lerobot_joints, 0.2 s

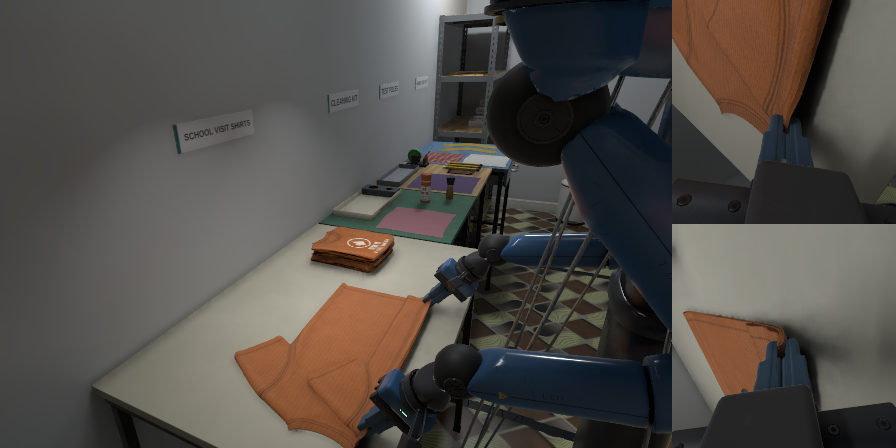R joints 1 -48 128 2 -39 88, 283 -215 26, 64 1 -76, -76 0 -64, 5. L joints 1 -49 128 1 -40 -91, 281 216 26, 64 0 -77, -77 -1 -64, 4. Torso joints 717. Base. Camera 79 704 619, 42 -83 -37, -90 -44 -3
{"right_j1.pos": 1.1, "right_j2.pos": -48.3, "right_j3.pos": 127.7, "right_j4.pos": 1.9, "right_j5.pos": -39.3, "right_j6.pos": 87.7, "right_grip.pos": 5, "left_j1.pos": 0.7, "left_j2.pos": -48.5, "left_j3.pos": 127.9, "left_j4.pos": 1.0, "left_j5.pos": -39.6, "left_j6.pos": -91.0, "left_grip.pos": 4, "t1.pos": 717.4, "forward.pos": 0.0, "left.pos": 0.0, "turn_left.pos": 0.0}

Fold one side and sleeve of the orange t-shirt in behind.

{"right_j1.pos": 0.9, "right_j2.pos": -48.5, "right_j3.pos": 127.5, "right_j4.pos": 1.8, "right_j5.pos": -39.0, "right_j6.pos": 88.0, "right_grip.pos": 7, "left_j1.pos": 1.1, "left_j2.pos": -48.6, "left_j3.pos": 127.7, "left_j4.pos": 1.4, "left_j5.pos": -39.4, "left_j6.pos": -91.6, "left_grip.pos": 0, "t1.pos": 717.4, "forward.pos": 0.1, "left.pos": 0.0, "turn_left.pos": 0.0}
